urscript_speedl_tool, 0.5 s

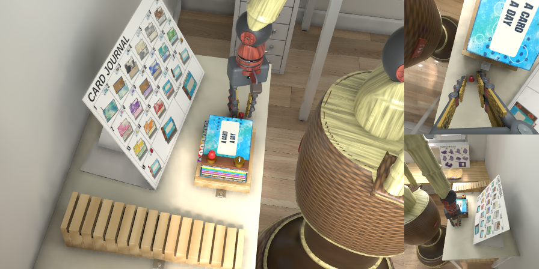R 151 1053 958, 0 100 0, -98 0 -21, 28. Camera 1876, 3 77 64, 100 -5 0

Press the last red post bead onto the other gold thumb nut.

speedl(in_tool([0.000, 0.000, 0.002, 0.00, 0.00, 0.00]), a=5)
rq_move(254)
